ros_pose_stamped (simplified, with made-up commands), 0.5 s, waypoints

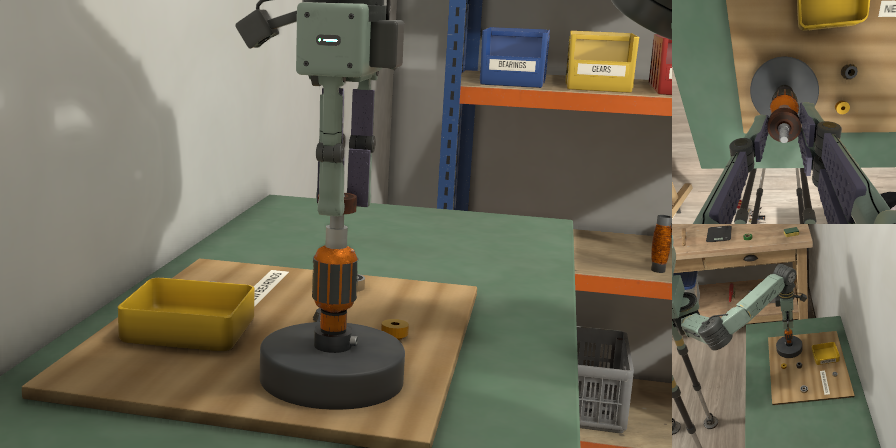R 668 -47 1000, -1 1 -100, -2 -100 -1, 30. Camera 502 691 1160, 21 -95 -24, -97 -23 3
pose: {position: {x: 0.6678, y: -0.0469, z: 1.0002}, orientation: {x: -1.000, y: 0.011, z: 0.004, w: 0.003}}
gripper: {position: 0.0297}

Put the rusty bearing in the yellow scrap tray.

pose: {position: {x: 0.6678, y: -0.0468, z: 1.0102}, orientation: {x: -0.875, y: 0.484, z: 0.001, w: -0.001}}
gripper: {position: 0.0201}
